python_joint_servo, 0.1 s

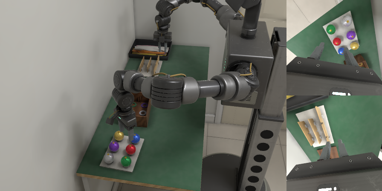R joints 115 51 -122 104 -74 12 50, 502 -401 167, 0 0 -100, -100 0 0, 25. L joints 117 45 -126 99 -71 16 9, 529 384 177, 0 0 -100, 75 -67 0, 63. Torso joints 705. Base. Camera 215 1292 1120, 19 -77 -61, -98 -22 -4
right.servo_j([2.006, 0.883, -2.130, 1.812, -1.299, 0.212, 0.878])
right.gripper.move(0.025)
left.servo_j([2.043, 0.780, -2.204, 1.725, -1.231, 0.281, 0.158])
left.gripper.move(0.063)
torso.move(0.705)
base.move(0.000, 0.000, 0.000)

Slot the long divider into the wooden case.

right.servo_j([1.993, 0.867, -2.133, 1.780, -1.293, 0.220, 0.862])
left.servo_j([2.029, 0.764, -2.208, 1.691, -1.226, 0.291, 0.142])
base.move(0.018, 0.000, -0.002)
